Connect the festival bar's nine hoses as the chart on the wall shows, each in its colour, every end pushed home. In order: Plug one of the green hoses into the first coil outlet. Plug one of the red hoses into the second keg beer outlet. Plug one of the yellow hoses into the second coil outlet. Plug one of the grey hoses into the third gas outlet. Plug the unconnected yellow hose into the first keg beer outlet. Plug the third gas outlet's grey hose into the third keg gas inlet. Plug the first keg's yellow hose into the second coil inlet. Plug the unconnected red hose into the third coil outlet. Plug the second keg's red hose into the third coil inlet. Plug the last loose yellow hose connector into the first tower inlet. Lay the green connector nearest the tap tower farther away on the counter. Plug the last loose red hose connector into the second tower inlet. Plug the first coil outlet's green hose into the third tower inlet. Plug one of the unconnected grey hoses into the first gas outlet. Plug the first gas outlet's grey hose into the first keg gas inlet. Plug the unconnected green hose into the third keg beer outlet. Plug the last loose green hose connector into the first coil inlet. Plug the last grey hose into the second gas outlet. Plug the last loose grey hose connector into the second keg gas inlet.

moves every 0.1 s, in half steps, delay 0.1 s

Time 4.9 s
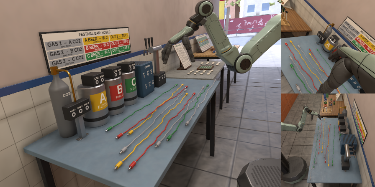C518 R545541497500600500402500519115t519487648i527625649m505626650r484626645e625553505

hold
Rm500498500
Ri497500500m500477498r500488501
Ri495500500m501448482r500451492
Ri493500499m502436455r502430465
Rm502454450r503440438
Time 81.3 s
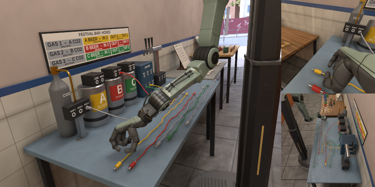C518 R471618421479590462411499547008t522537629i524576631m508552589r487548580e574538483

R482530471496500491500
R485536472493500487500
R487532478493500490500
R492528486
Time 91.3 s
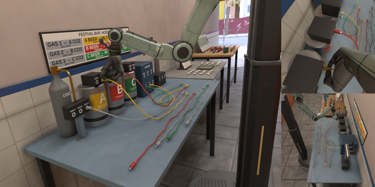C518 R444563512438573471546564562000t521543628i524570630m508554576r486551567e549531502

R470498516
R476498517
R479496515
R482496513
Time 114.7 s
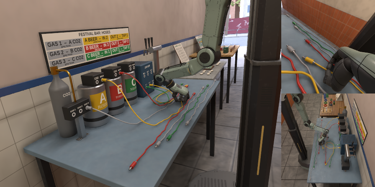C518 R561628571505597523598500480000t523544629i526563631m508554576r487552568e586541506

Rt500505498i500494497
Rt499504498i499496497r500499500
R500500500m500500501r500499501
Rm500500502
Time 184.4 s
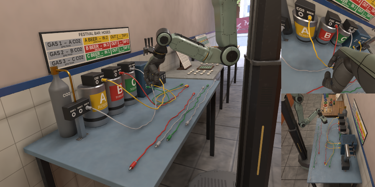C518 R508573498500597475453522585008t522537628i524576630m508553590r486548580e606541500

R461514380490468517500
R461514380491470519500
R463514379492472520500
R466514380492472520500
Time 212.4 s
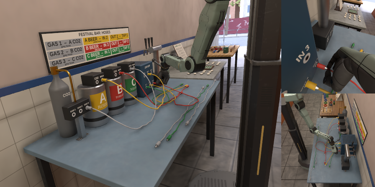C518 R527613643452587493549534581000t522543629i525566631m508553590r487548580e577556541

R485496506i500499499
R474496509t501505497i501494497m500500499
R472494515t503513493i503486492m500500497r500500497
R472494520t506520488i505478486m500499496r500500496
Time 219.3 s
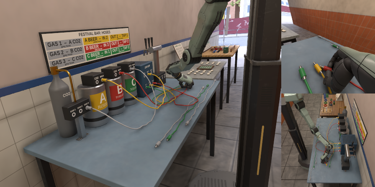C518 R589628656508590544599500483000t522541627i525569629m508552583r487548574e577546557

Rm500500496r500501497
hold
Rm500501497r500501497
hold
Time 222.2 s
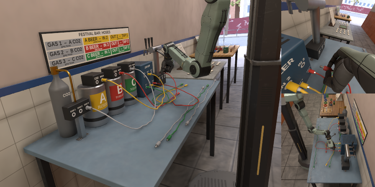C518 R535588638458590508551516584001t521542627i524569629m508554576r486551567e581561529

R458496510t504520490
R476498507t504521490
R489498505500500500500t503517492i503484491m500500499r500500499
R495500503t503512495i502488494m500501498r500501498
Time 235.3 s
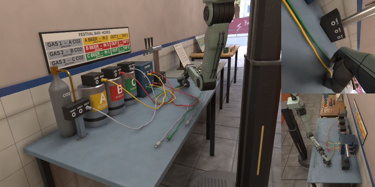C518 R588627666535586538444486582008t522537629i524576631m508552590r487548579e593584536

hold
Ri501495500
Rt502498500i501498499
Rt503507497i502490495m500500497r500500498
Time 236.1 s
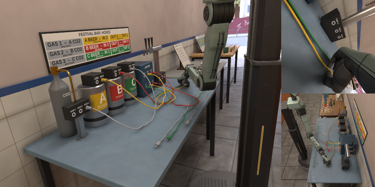C518 R588627666535586538444486582002t521540627i524570630m508553586r487548576e593584535

Rm500500496r500500497
Rm500500496r500501497
hold
Rm500500496r500501497
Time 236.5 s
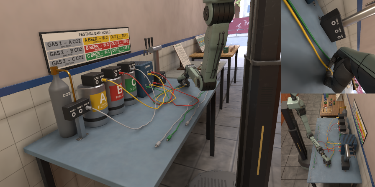C518 R588627666535586538444486582002t520540627i524570630m508553581r487549572e593584535

hold
Rm500501497r500501497
hold
hold
R500490497500496497500r500501499
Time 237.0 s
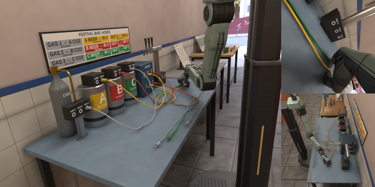C518 R588627666535586539444486582002t520541627i524570630m508553576r487550568e593584535

R500472497500490493500
R498458504500480483500t504520489i504481488m500501499
R493454510500472476500t503516492i503484491m500501498r500501499
R483456517501466470500t503512495i503488494m500501498r500501498
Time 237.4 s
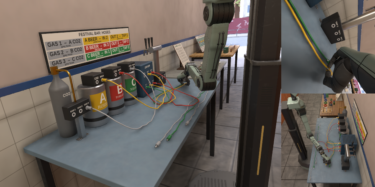C518 R588622666537583542436490576002t521540628i524570630m508554576r487551567e593584536

R473462524498464467500t503510495i500490494r500501499
R464464526498462467500t503512495i497488493
R457468523498460467500t504514493i500485491m500499501r500500501
R455474520498462467500t503517492i502483490
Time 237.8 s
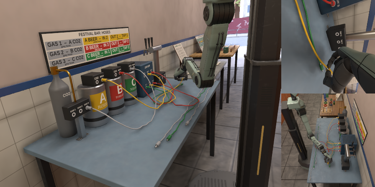C518 R583613671543573553418508556002t522541628i525570631m508555574r486552566e591581543

R454476518498462467500t504520489i504482488
R456480514498460470500t503522488i503480487
R456484514498460470500
R458486510500460468500
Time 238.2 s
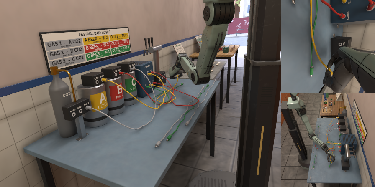C518 R573607675543563565410531530002t522540628i524569631m508554575r486552567e587577550

R457492506497460468500
R461494503497460468500
R462498502498460470500
R466500500498460470500
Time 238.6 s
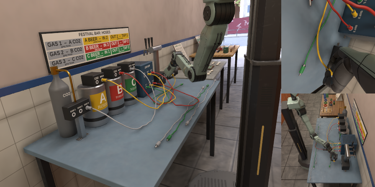C518 R563605678535553577415553502002t522541629i525569631m508554575r486552567e583574554

R468504496498460470500
R469508495500458468500
R471510494500458468500
R473514490498460470500
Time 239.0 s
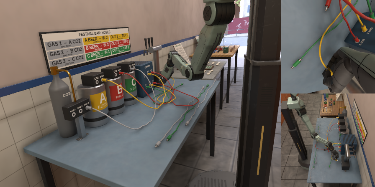C518 R555605678522547586434572477002t522541629i525569631m508554575r486552567e580572557

R476518487498462470500
R479518488499464474500
R483516490499470478500
R487514492500478483500
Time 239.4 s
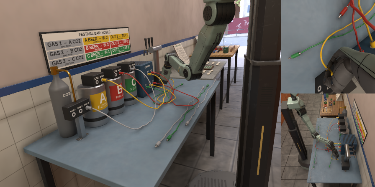C518 R549609675506544589461584461002t522541629i525569631m508554575r486552567e577572556

R488512497499486488500t503518490i503483489
R488508501500492493500t502514493i502487492m500501499r500500499
R490504503t502510495i501491494
hold
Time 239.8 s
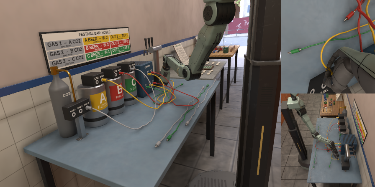C518 R546611675499544590475587457002t522541628i525569631m508554575r486552566e576571556

R497498500t502510495i502491495m500500501r500500501
hold
hold
hold
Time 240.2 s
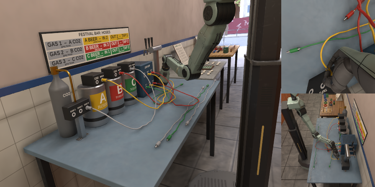C518 R545612675499544590475587457003t523540628i525570631m508555575r486552567e575571557

R492500506
R485502510
R484502509
R487500507
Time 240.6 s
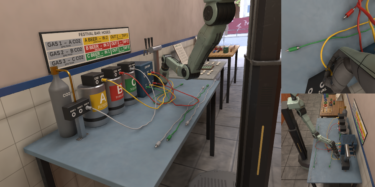C518 R543612676499544590475587457003t523540628i525570631m508555575r486552567e574570558

R489500505
R491498504500498500500
R491496501499496498500
R491494501498494497500
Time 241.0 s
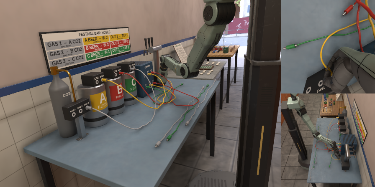C518 R541612677499544590475587457003t523540628i525570631m508555575r486552567e573569559

R491496501t500511495i502490495
R490496503t500513493i502487493
R489498505t500516492i502485492
R490498507t501518490i503483490
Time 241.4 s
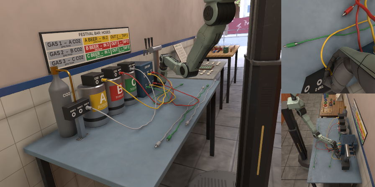C518 R540611677497545589478587455002t524540628i525570631m508555575r486552567e572568560

R492498506t501520489i504481489
R491500501t502522488i505479487
hold
Rt501522487
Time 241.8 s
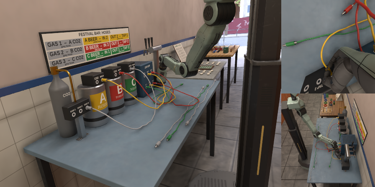C518 R539611678497545589478587455002t524540628i524570631m508555575r486552567e572567561

hold
hold
R496500501t500512494i502489494
R498500501t500500501i500499500
R500500500t500499500i500501500
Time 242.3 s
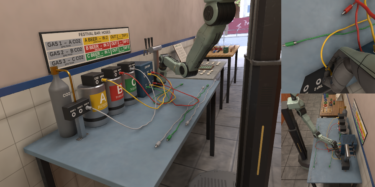C518 R539611678497545589477587456003t524540628i524570631m508555575r486552567e572567561

R502500499
R508502497t500499500i500501500
R515504497t500499500i500501500
R519504496t500495500i499505499
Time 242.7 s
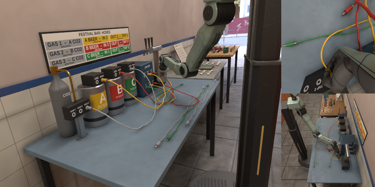C518 R540611677497545589478587456005t524539629i524571631m508555575r486552567e572568560

R521504495t500494500
R513504498t500497500i500504500m500499504r500498504
R503502500t499501500m500499507r500498506
Rm500500507r500499506
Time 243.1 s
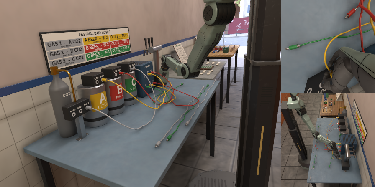C518 R543612677497545589478587455012t524534629i524576630m508554577r487551569e574569559

Rt499502500m500500507r500499507
Ri500498500m500499508r500498507
R502496499t499504500i500495500
R503496498i500495500r500499503
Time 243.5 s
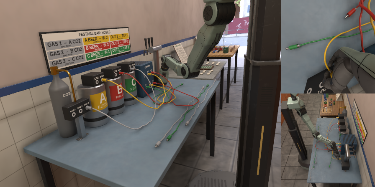C518 R543612677497545589478587455009t523536629i524575631m508553588r487549578e574569559

Rt500504500i501495500
R502500499i501495500
Ri500495500
R498500501t500503500i500495500
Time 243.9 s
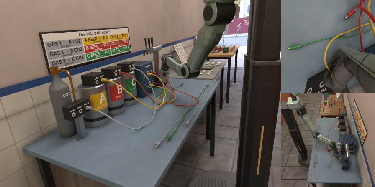C518 R543612677497545589478587455001t522541629i525569631m508553589r487548580e574569559

Rt500504500i501495500
R497498502t500505500i501495500
R496498501t500501499i501495499
R492498503t500502498i500497498
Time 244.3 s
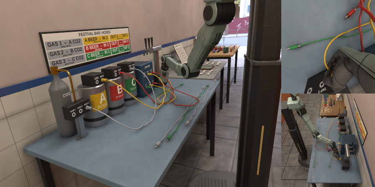C518 R543612677497545589478587455000t523543630i525565632m508553589r487548580e574569559

R485498506t500508496i501493496m500500498r500500497
R479496508t501513494i502490494m500500496r500500496
R474494511t501514494i502489494
R470494516m500500496r500500496
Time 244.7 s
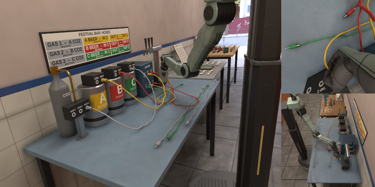C518 R542612677497545589478587455000t524543628i527564630m508553586r487548577e573568560

R467498516m500500496
R467500512t500512495m500500496r500500497
R469496508m500500496r500501497
R470496509m500500496r500501497
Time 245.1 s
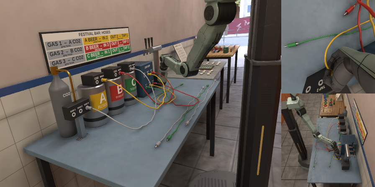C518 R541612678498545589477587455000t524544628i527564629m508553582r487548573e572567561

R470496509r500501497
Rm500500497r500501497
R471496508m500501498
R479498505t499508497i499493497m500500501r500500501
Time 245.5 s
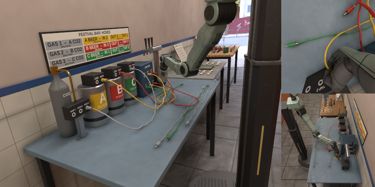C518 R541612678497545589477587455000t524544628i527564629m508553577r487550569e572567561

R487498502t499500500i498503500m500500507r500499507
R494498499t499494501i498511501m500498510r500500509
R498498497t498493501i498512501m500499509r500499507
R504500495t498493501i498510501m500500506r500499505
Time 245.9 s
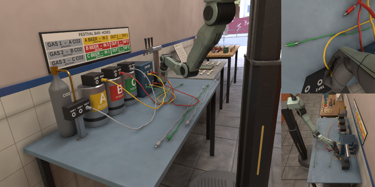C518 R540612678496545589477587455002t524540628i525571630m508552585r487549576e573568560

R509500496t498496500i499503500
R511498495t500499500
R506496491t500501500
R501494487i500499500
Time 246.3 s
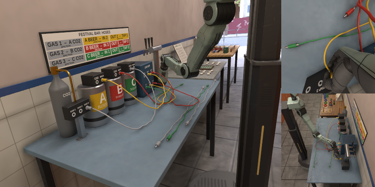C518 R542611677497545589478587455010t522536629i524577631m508552589r487548580e573569559

R497488482501502502500
R499482481499504506500
R502476486495508511500
R507468495491516519500
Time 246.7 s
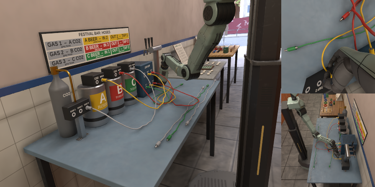C518 R542608673497546589474586455008t522537629i524576631m508552589r487548580e574571557

R508464504488522528500
R514464510484528533500
R523466511483530534500
R529472513482532533500
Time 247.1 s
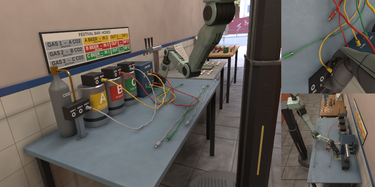C518 R545601674503554584449573455008t522537629i524576631m508552589r487548580e576569560

R535480514482532533500
R539486514480534531500
R543490511481536528500
R545494512484538526500
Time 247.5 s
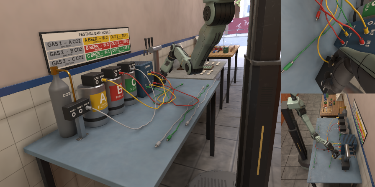C518 R553598676509567573422551462008t522537629i524576631m508552589r487548580e582565566

R549500510486538525500
R549506507487540524500
R549508507489542523500
R548512505491544521500
